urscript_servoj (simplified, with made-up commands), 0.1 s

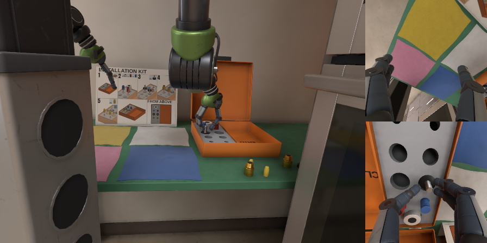R joints -2 12 81 -31 -77 -113, 565 -247 77, -3 9 -100, -47 88 10, 26, tips 0 -21 146, 12 23 147, -12 22 147. L joints 4 -6 127 29 -92 139, 442 194 233, 0 0 -100, 70 -71 0, 126, tips 0 75 145, 12 -74 147, -12 -74 147. Torso joints 766. Base. Camera -312 -287 343, 95 16 -27, 18 -98 5
right: servoj([-0.0339, 0.2075, 1.4119, -0.5411, -1.3500, -1.9734])
right: rq_move(202)
right: set_thumb([0.000, -0.021, 0.146])
right: set_index([0.012, 0.023, 0.147])
right: set_middle([-0.012, 0.022, 0.147])
left: servoj([0.0724, -0.1053, 2.2248, 0.5071, -1.6115, 2.4335])
left: rq_move(0)
left: set_thumb([0.000, 0.075, 0.145])
left: set_index([0.012, -0.074, 0.147])
left: set_middle([-0.012, -0.074, 0.147])
set_torso([0.766])
set_base([0.000, 0.000, 0.0000])

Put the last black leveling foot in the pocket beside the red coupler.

right: servoj([-0.0343, 0.2054, 1.4561, -0.5368, -1.3857, -1.9950])
right: rq_move(205)
right: set_thumb([0.000, -0.020, 0.145])
right: set_index([0.012, 0.020, 0.146])
right: set_middle([-0.012, 0.020, 0.146])
set_base([0.000, 0.000, 0.0003])
